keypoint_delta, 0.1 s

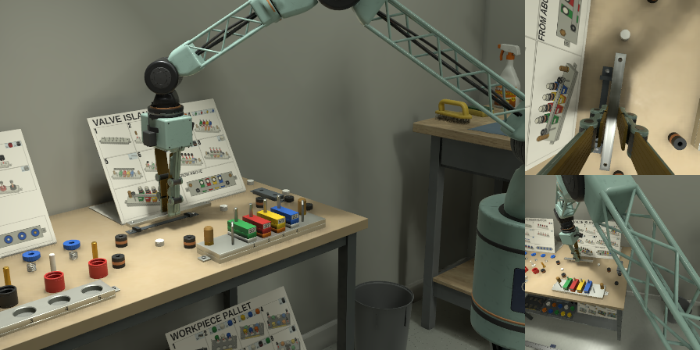R -251 567 1653, -1 100 0, 65 1 -76, 21. Base. Camera 621, -1 28 96, 100 2 0

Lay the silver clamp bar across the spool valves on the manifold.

R549478475515500484488500516 B500500500
